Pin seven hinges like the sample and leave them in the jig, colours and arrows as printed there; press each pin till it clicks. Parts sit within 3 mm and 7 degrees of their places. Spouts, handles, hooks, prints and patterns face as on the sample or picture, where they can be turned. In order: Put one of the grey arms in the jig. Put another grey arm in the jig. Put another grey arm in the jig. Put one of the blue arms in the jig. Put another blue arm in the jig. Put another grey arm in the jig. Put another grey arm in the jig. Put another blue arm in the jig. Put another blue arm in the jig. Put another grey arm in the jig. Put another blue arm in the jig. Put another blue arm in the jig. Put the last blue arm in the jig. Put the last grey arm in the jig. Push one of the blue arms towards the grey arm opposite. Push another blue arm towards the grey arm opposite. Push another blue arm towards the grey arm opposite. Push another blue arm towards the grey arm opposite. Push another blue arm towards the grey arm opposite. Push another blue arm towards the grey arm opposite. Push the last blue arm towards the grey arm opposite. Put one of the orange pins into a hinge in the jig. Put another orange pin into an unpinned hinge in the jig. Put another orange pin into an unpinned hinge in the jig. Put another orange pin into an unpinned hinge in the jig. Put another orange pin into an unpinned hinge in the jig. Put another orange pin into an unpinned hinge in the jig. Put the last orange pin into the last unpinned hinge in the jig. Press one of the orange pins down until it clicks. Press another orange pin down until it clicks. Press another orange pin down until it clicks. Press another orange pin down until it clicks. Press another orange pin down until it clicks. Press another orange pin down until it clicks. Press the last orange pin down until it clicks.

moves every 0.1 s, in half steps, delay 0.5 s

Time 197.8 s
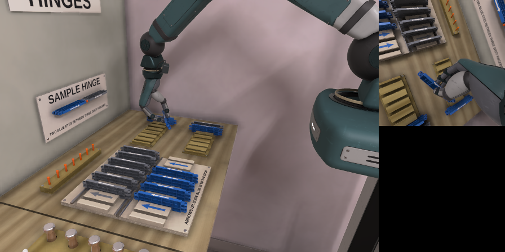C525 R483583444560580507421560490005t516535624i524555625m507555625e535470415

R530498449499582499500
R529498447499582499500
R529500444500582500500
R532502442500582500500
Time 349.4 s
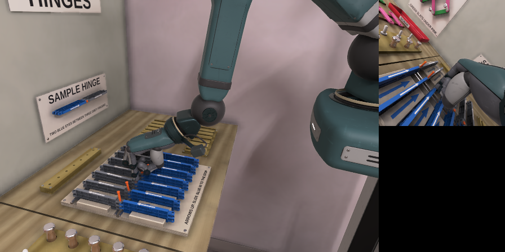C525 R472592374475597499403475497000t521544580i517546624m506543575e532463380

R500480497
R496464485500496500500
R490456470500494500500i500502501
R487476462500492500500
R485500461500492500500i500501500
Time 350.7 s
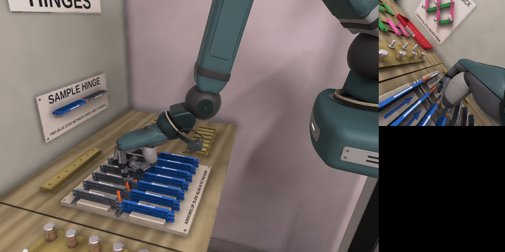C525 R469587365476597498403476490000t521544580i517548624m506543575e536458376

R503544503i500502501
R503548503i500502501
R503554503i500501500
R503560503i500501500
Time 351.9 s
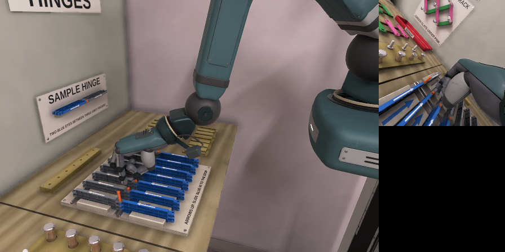C525 R468588364472596497405472491000t521544580i517547624m506543575e534461375

R509512503501500493500
R504512501
R501514501
R500514500
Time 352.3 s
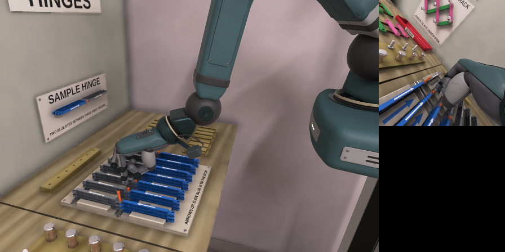C525 R468588364472596497404472491000t521544580i518546624m506543575e534461375

R501516501i499502501
R501518501
R501518501i499502501
R500514500
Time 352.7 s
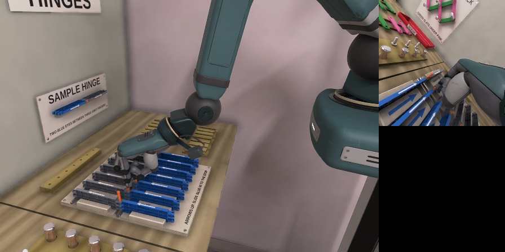C525 R470590365476597498403476490000t521544580i518546624m506543575e534461375

R500514500
Ri499503501
R501514501
hold
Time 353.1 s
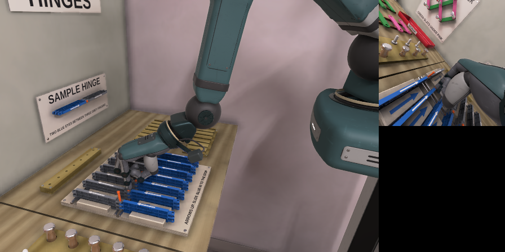C525 R470592365476597497403476490000t521544580i517547624m506543575e532463375

Ri499504501
R501508501
R501498501i499504501
R500488500i499505502
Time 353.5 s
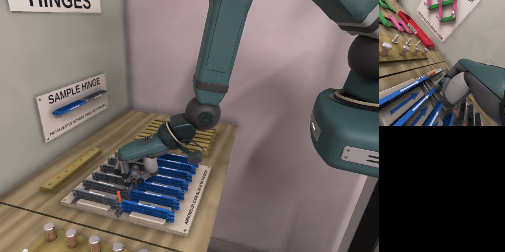C525 R470593365476597497404475490000t521544580i517546624m506543575e532463375

R499480499
R496468487500498500500i500502501
R490458473500494500500i500498499
R487472462500492500500
R485496461500492500500
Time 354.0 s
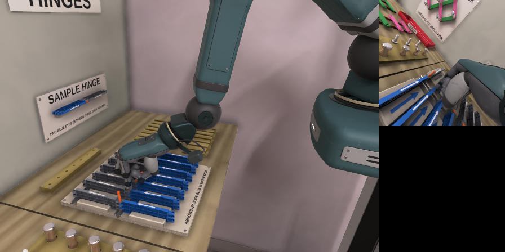C525 R470592365476597498403476490000t521544580i517547624m506543575e533463375

R490512470500494500500
R496512487i500502501
R501508496
R504508499
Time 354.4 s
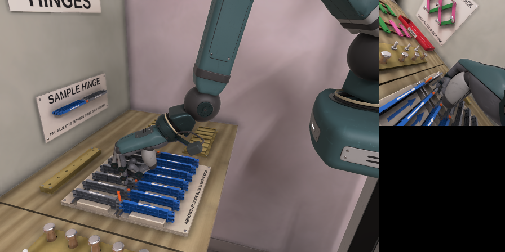C525 R469586362476597497404476488000t521544580i517549625m506543575e537458374

R504514499
R503520500i499501500
R503528500
R501536501i499502501
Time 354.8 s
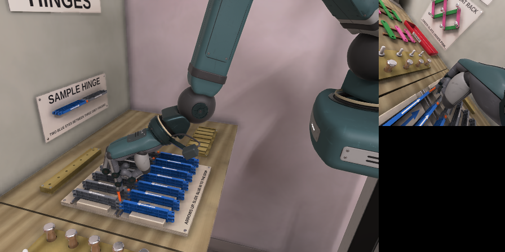C525 R467586357477597496404476484000t521544580i518546624m506543575e536459372

R503542503
R504548504
R504554504
R504558507
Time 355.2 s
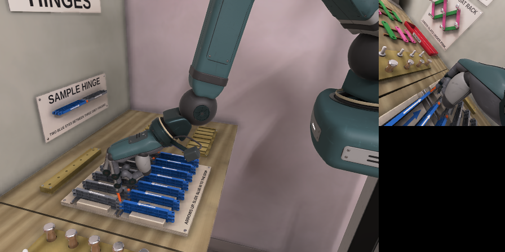C525 R467587356475597496404475485000t521544580i517547624m506543575e535460371

R494504500500500500500
hold
hold
R500502503i500499500
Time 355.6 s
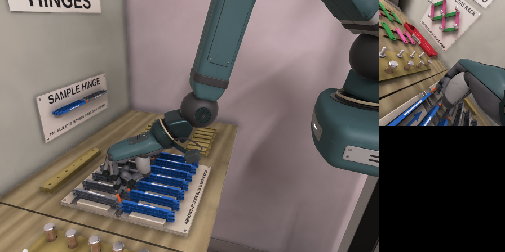C525 R467587356473596495405473485000t521544580i517547624m506543575e534461371

Ri500499500
hold
R503502503503500494500
R506502506503500491500
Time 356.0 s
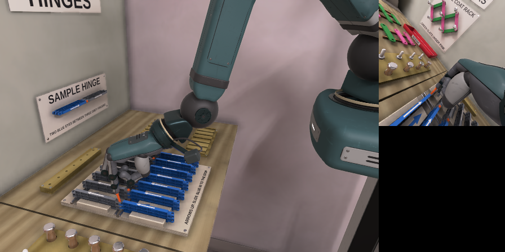C525 R466587355472596494405472485000t521544580i517549625m506543575e535461371

R506502506503500494500
R506502506
R506502506501500499500
R503504503
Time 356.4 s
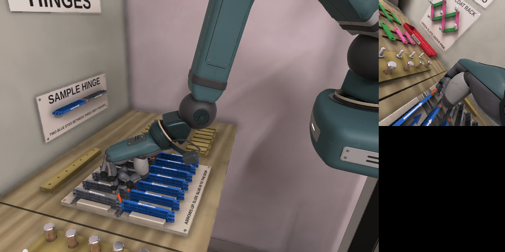C525 R466587355473596495405472485000t521544580i517548624m506543575e534461371

R501508501
hold
R501506501
hold
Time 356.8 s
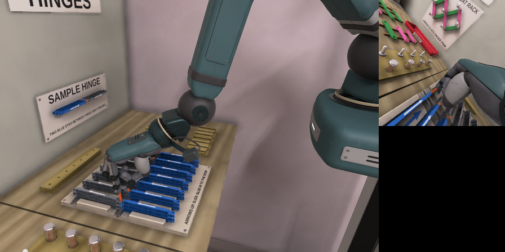C525 R467587356476597496404476484000t521544580i517548625m506543575e535460371

hold
R500508500
R500514500
R501516501
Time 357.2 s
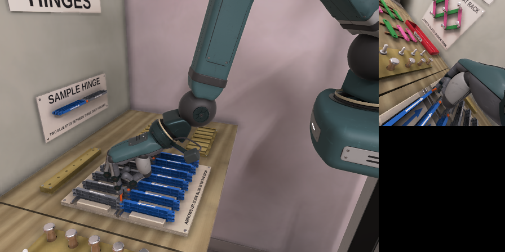C525 R467588356477597496404476484000t521544580i517548625m506543575e535461371

R501516501
R501520501
R503522500
R501522501
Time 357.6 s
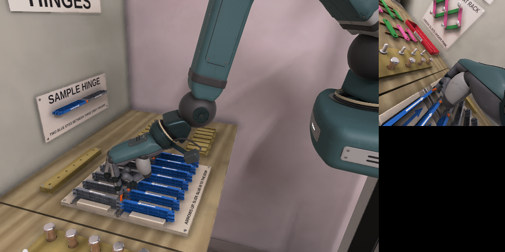C525 R467589356477597496404476484000t521544580i517548625m506543575e534461371

R501518501
R503516503
R504518501
hold
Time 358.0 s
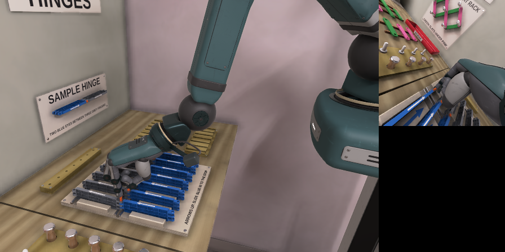C525 R467591356476597496404476484000t521544580i517547624m506543575e533463371

Ri500501500
hold
R503518503i499500500
Ri500501501
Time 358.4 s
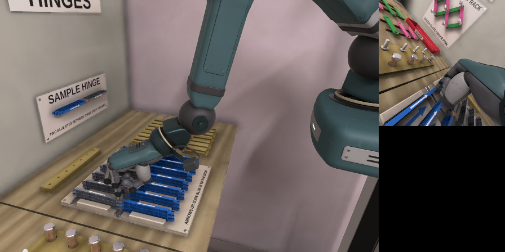C525 R467592356476597496404475484000t521544580i517547624m506543575e532464371

R503510503i500501500
R504502501i500502500
R501492501
R501480501i499503501
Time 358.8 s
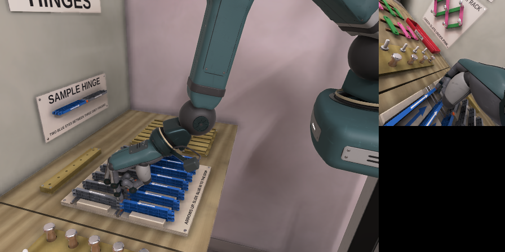C525 R467592356476597496404475484000t521544580i517547624m506543575e532464371

R503458506503500500500
R504440515506498500500i500502501
R510434538516494501500
R518438562525490502500
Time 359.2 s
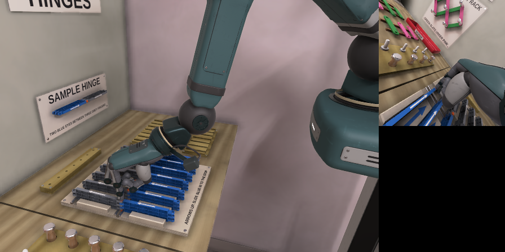C525 R467592356476597496404476484000t521544580i518546624m506543575e532464371

R522448580531490502500
R524456587533488501500
R524460587534488500500
R522460586534490500500
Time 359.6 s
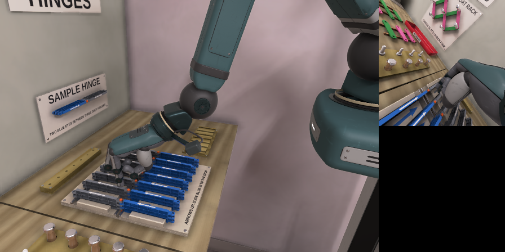C525 R468583359477597499404477482000t521544580i517548625m506543575e538457372

R519466575528492500500
R514474558521494498500
R508486535513496498500
R503494520507498498500
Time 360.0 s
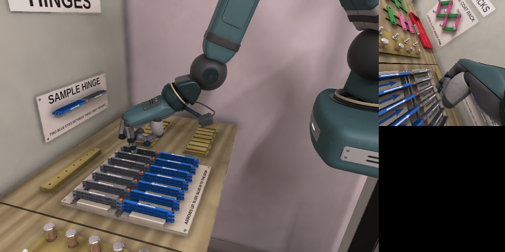C525 R473572376474595519407481469000t521544580i518548625m506543575e548447379

hold
hold
R501500501
hold
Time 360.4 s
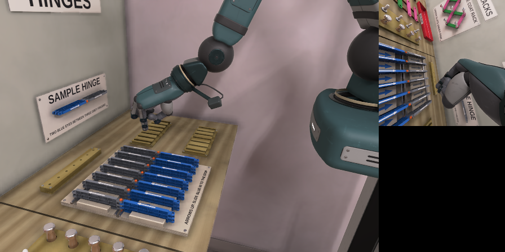C525 R476565390473590534409488461000t521544580i518548625m506543575e556442384

hold
hold
hold
hold
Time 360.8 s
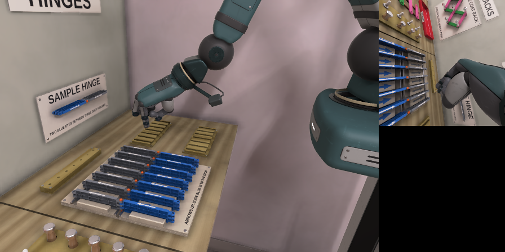C525 R477565391474590536409489460000t521544580i518548625m506543575e557441384

hold
hold
hold
hold
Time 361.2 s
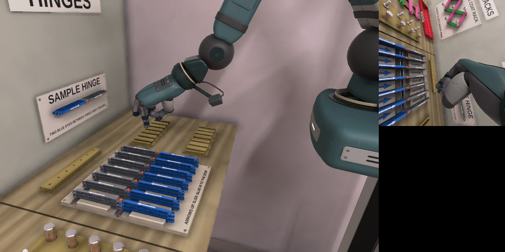C525 R477565391474590536409489460000t521544580i518548625m506543575e558441384

hold
hold
hold
hold
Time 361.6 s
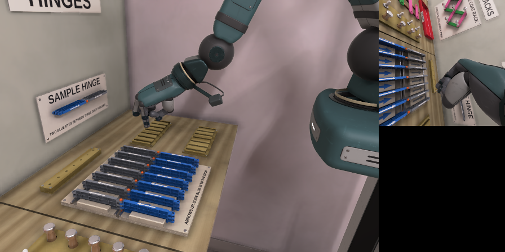C525 R477565391474590536409489461000t521544580i518548625m506543575e558441384

done
